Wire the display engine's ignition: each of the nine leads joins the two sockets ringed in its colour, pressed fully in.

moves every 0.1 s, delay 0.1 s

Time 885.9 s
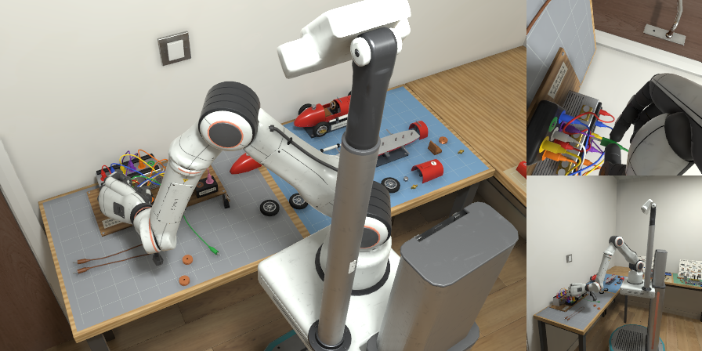C546 R408786514506536593401494509000t525551655i526578657m510563593r485559584l469558576e485668448

hold
hold
hold
hold
hold
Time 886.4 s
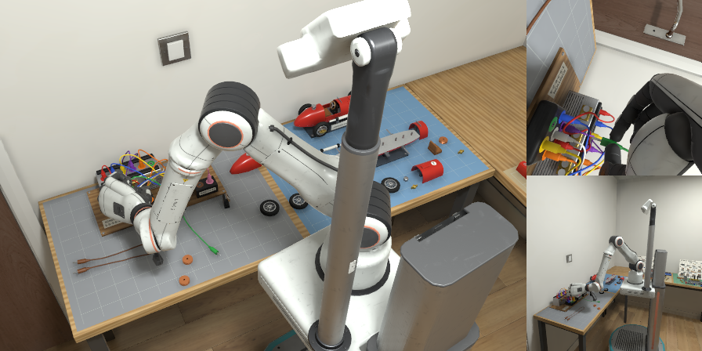C546 R408786514506536593401494509000t525551655i526578657m510563593r485559584l469558576e485668448

hold
R504504496
R507511492500500499500r500500499
R506522491500499498500
R505530493500500498500l501500500
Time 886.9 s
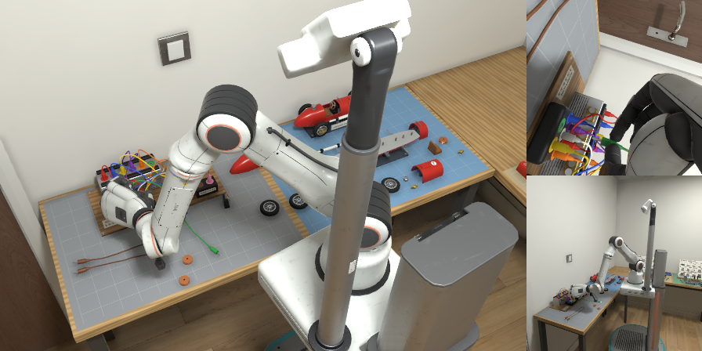C546 R410791511506537593400495508000t525551655i526578657m510563593r486559583l469558576e482671447

R503527496
R501518499m500499501
R500509502r500500501
R499504504
R497501506i501495498
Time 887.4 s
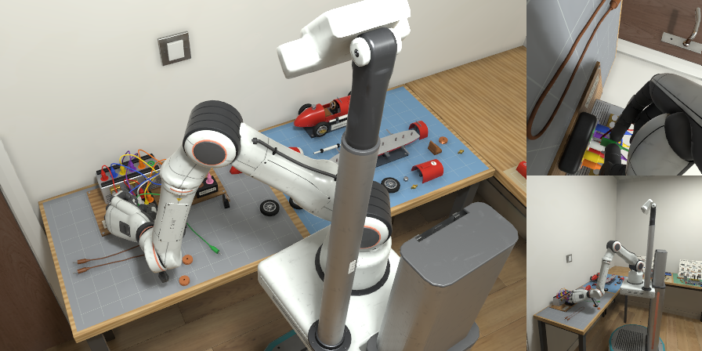C546 R410801511507536593400496509000t525551655i526578657m510562594r486559584l469558576e477678447

R497500506
R498499505
R499499504500499500500
R500500503
hold
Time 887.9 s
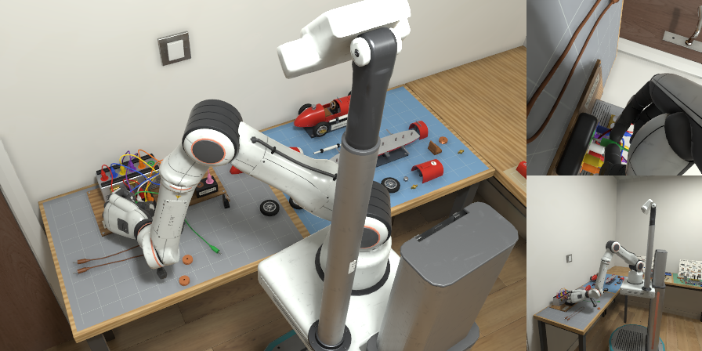C546 R408801514506536593400497508000t525551655i526577657m510562594r486559584l469558576e476679449

R501502500
R501503500
R501502500
Rt500505498
hold
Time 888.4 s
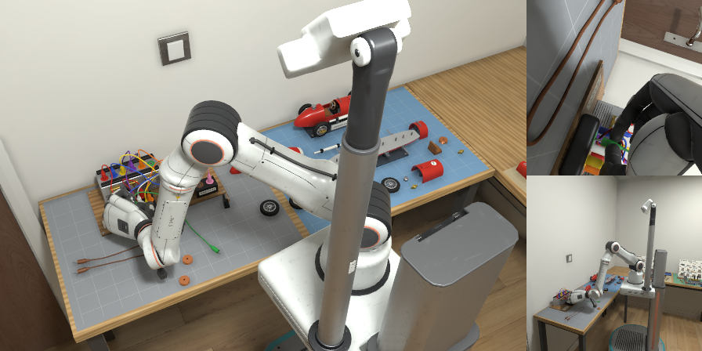C546 R408802514506536593400496508000t524551655i526577657m510562594r486559584l469558576e476680449

Rm499500501r500500501l501499501
Rm499500502r500500502l501499502
Rm500500504r500499503l501499503
Rm500500504r500499503
Rm500500504r500499503l501499502
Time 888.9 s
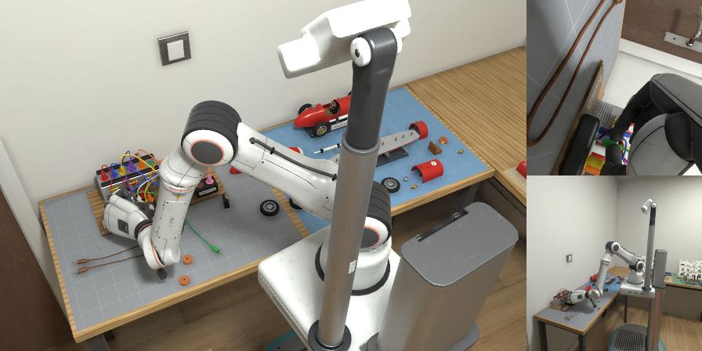C546 R408802514506536593400496508000t524552655i526577657m509562598r486558587l470557579e476680449

hold
Rl500500501
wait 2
R502501500
R502502500
R502502500
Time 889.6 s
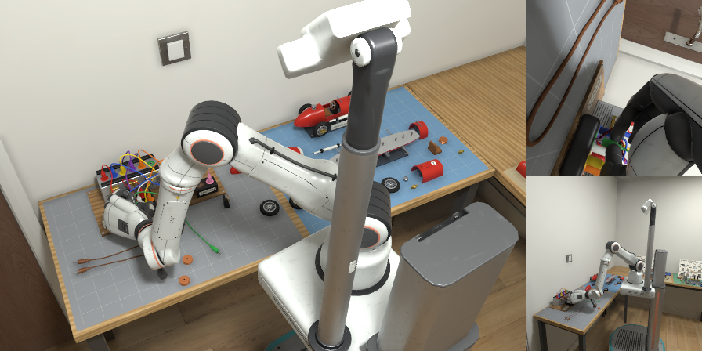C546 R408803514506536593400496508000t523552654i526577657m509562600r486558589l469556580e476680449

R502502500
R502502500t502505498i501494497
R502502500
Rt502507497i501493496r500500499
R502502500
